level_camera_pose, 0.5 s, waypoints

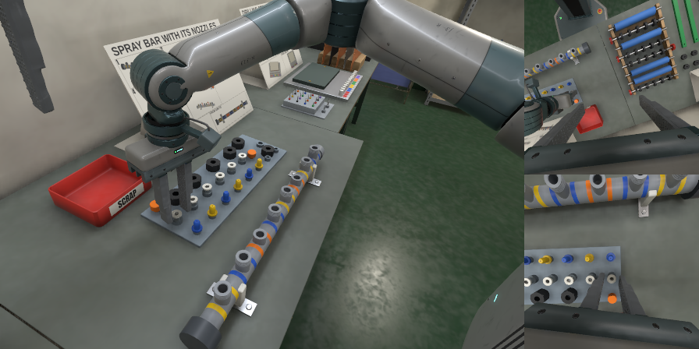R -125 429 416, 0 100 0, -63 0 -78, 34. L -258 151 238, 0 100 0, -63 0 -78, 128. Base. Camera 470, 6 61 79, 99 -10 0
R469607354500600500437500422034 L435538309500600500437500422128 B500500500

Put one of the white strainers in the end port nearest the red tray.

R469608354500600500437500422000
